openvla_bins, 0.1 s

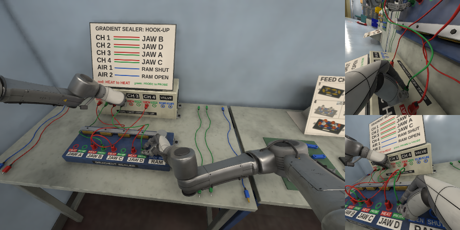R -120 148 611, -76 42 49, 10 -67 74, 0, tips 17 40 133, 17 61 135, 7 48 68, -11 46 60. L -279 -58 787, -7 14 99, -98 -19 -4, 0, tips 17 -38 133, 18 -60 135, 7 -49 67, -11 -47 60. Base. Head 0 41. Camera 583, 0 -75 -66

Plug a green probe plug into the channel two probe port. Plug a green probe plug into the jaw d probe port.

129 128 128 128 128 128 0 126 119 135 125 137 136 128 128 128 128 128 128 128 128 128 128 128 128 0 127 132 130 127 124 130 128 128 128 128 128 128 128 128 128 128 128
